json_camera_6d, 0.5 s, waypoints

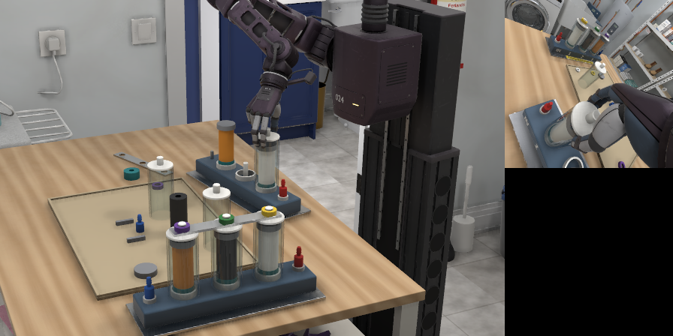R 34 -69 1938, -1 92 38, -47 34 -82, 51, tips 12 9 105, 20 73 105, 5 73 105, -9 36 47, -18 35 43. Base. Camera 847, 1 -92 -38
{"arm": {"position": [0.034, -0.069, 1.938], "rotation": [0.882, 0.186, -0.432, -0.470, 0.335, -0.816], "gripper": 0.051, "thumb": [0.012, 0.009, 0.105], "index": [0.020, 0.073, 0.105], "middle": [0.005, 0.073, 0.105], "ring": [-0.009, 0.036, 0.047], "little": [-0.018, 0.035, 0.043]}, "base": [0.000, 0.000, 0.000]}

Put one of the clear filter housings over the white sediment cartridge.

{"arm": {"position": [0.034, -0.068, 1.936], "rotation": [0.657, 0.298, -0.692, -0.753, 0.248, -0.609], "gripper": 0.036, "thumb": [0.014, 0.026, 0.102], "index": [0.018, 0.062, 0.105], "middle": [0.005, 0.064, 0.104], "ring": [-0.009, 0.036, 0.047], "little": [-0.018, 0.035, 0.043]}, "base": [0.000, 0.000, 0.000]}
